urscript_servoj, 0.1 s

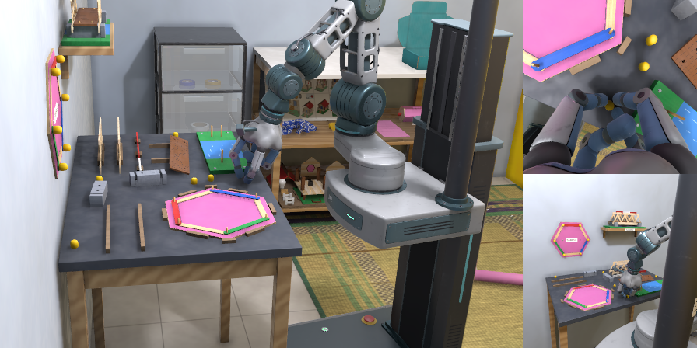R joints 98 -114 -3 140 13 28 117, 351 -150 800, 27 -13 -95, -33 -94 4, 16, tips 0 -18 158, 20 0 158, 0 17 158, 24 0 98. Torso joints 462. Camera 903 1321 1442, -34 -86 -38, -93 35 4
servoj([1.7109, -1.9847, -0.0453, 2.4517, 0.2310, 0.4895, 2.0453])
rq_move(229)
set_thumb([0.000, -0.018, 0.158])
set_index([0.020, 0.000, 0.158])
set_middle([0.000, 0.017, 0.158])
set_ring([0.024, 0.000, 0.098])
set_torso([0.462])

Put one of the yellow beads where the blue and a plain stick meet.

rq_move(233)
set_thumb([0.000, -0.018, 0.157])
set_index([0.020, 0.000, 0.157])
set_middle([0.000, 0.016, 0.158])
set_ring([0.023, 0.000, 0.098])
